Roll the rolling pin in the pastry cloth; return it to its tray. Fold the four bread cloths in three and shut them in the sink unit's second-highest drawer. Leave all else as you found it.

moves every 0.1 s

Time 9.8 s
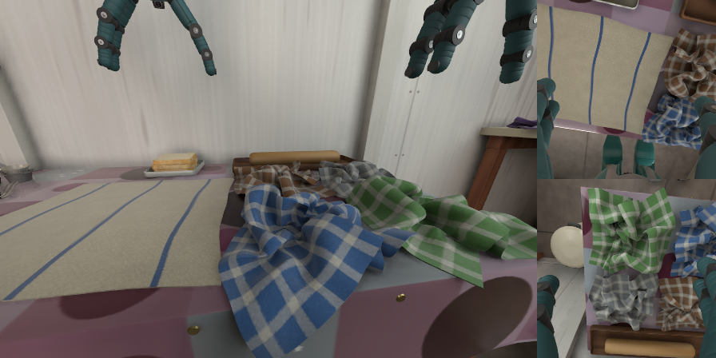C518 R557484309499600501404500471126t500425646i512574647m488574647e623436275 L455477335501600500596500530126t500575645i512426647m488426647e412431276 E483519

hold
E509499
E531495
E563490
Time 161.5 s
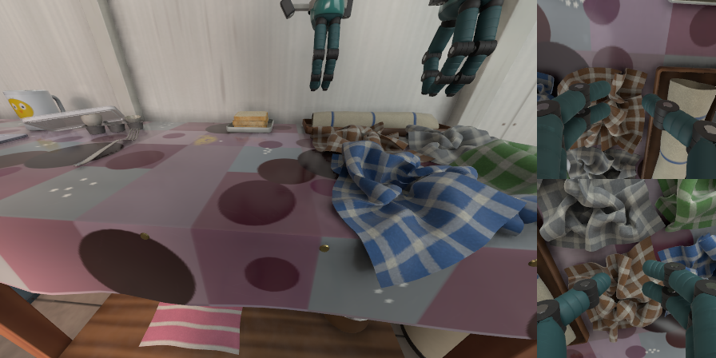C528 R568500334500600500475500403030t500476645i512523646m488523646e615447277 L524499358500600500508500600030t500524645i512477647m488477646e473440304 E506529

hold
hold
hold
B505495502
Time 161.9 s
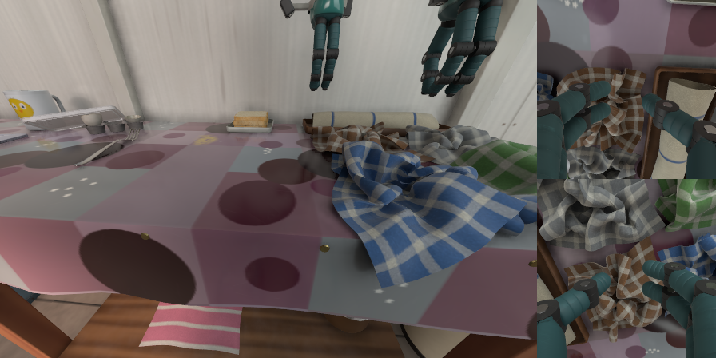C528 R568499334500600500475500403030t500476645i512523646m488523646e615447277 L524499358500600500508500600030t500524645i512477647m488477646e473440304 E506529

B513487505
B518482507
B518482506
B512488504
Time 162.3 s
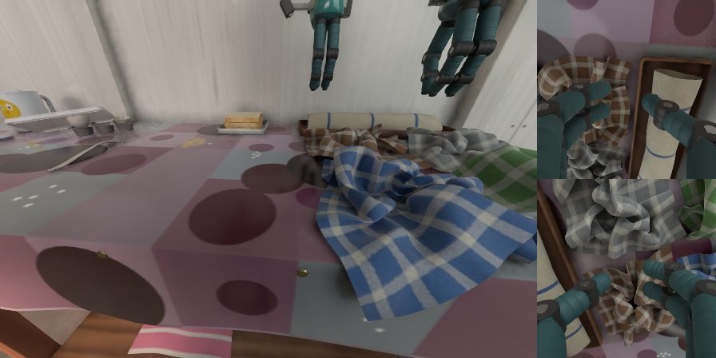C529 R568500335500600500475500403030t500476645i512523646m488523646e614447276 L524500358500600500508500600030t500524645i512477647m488477646e472439304 E506529

hold
L497498498500500500500
hold
L501501500
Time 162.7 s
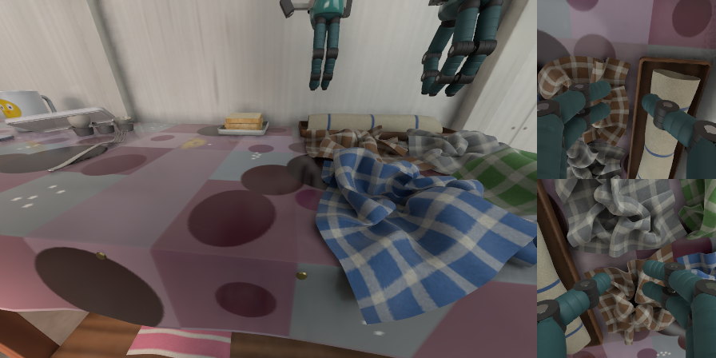C528 R568499334500600500475500403030t500476645i512523646m488523646e615447277 L524499358500600500508500600030t500524645i512477647m488477646e473440304 E506529

hold
hold
hold
R500500500500501500500 L500500499500503500500t500497500i500504499m500503500
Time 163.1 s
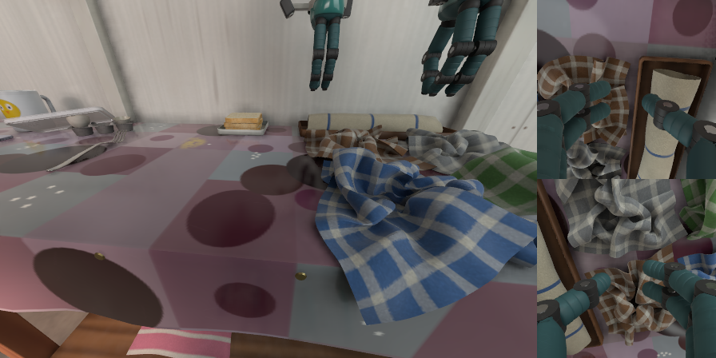C528 R568499334500600500474500403030t500476645i512523646m488523646e615447277 L524499358500600500508500600029t500524645i512477647m488477646e473440304 E506529

R501500500500503500500 L500501499500507500500t500496499m500502500
R502499499500505500500 L500502499500512500500t500486495i500512496m500509497
R503498498500507500500 L500502498500516500500t500498500i500501500m500501500
R503498498500508500500 L500503498500518500500t500491497i500507498m500507498
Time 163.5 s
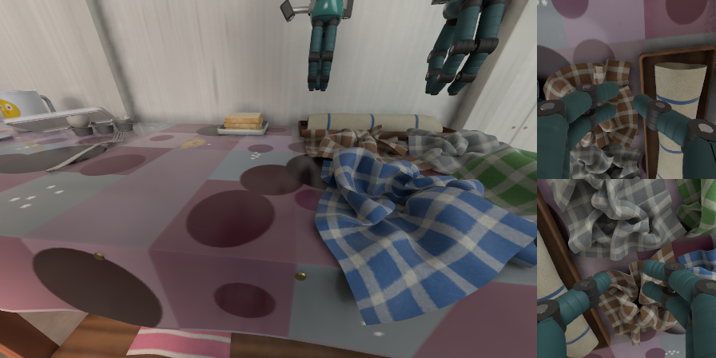C528 R569499334500600500466500406030t500476645i512523646m488523646e615447276 L524500357500600500528500596015t500516644i512484645m488482645e472440304 E506529

R503499498500508500500 L500503498500518500500t500506503i500496502m500499502
R503499499500508500500 L500503497500518500500t500505502
R503499499500508500500 L500502497500518500500
R503499498500508500500 L499502498500518500500
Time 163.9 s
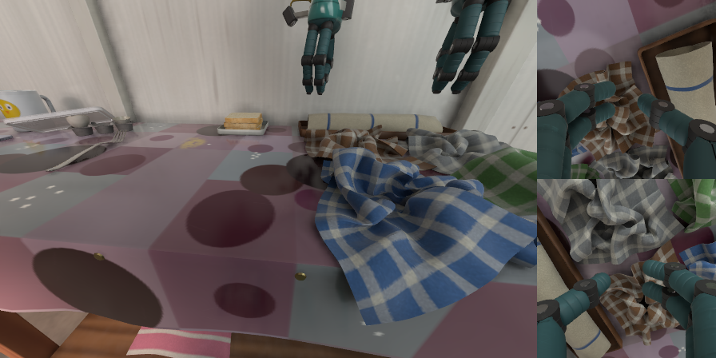C528 R570499333500600500455500411030t500476645i512523646m488523646e616447275 L524501356500600500553500585021t500520645i512481647m488482647e470440305 E506529

R503499498500508500500 L500502498500518500500m500499500
R503499499500508500500 L500503498500518500500
R503498499500507500500 L500503498500518500500
R503498498500507500500 L500503497500518500500
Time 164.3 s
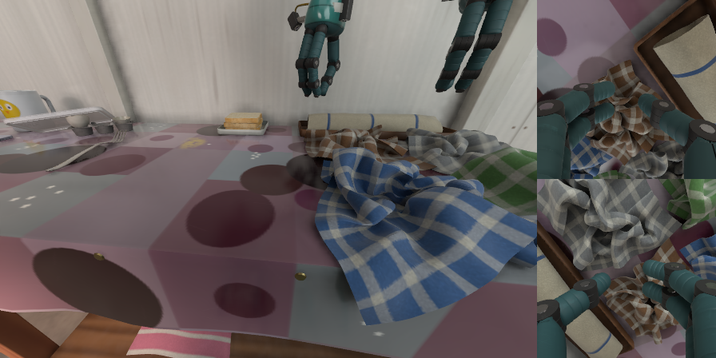C529 R571498333500600500445500417030t500476645i512523646m488523646e617447274 L524502355500600500574500567022t500520645i512481647m488481647e469440306 E506529

R503499498500508500500 L500502497500518500500
R503499499500508499500 L500502498500518500500
R503499499500508499500 L499503498500518500500
R503498499500508500500 L499503497499518500500
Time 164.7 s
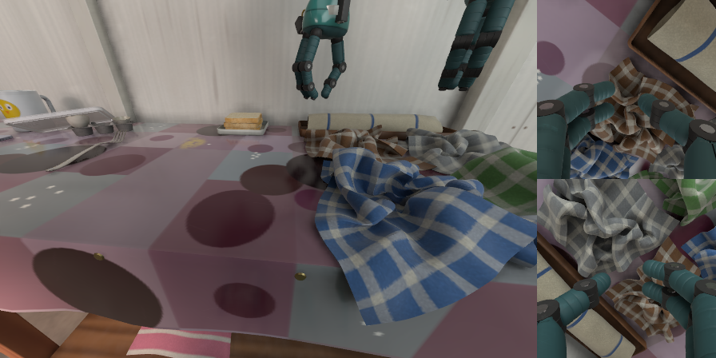C528 R572497332500600500436500423030t500476645i512523646m488523646e618446273 L524504354500600500588500547022t500520645i512481647m488481647e467440306 E506529

R503499498500508500500 L500502498500518501500
R503499499500508500500 L501502498500518501500
R503499500500508500500 L501504498500518500500
R502499501500508500500 L500505499500517500500
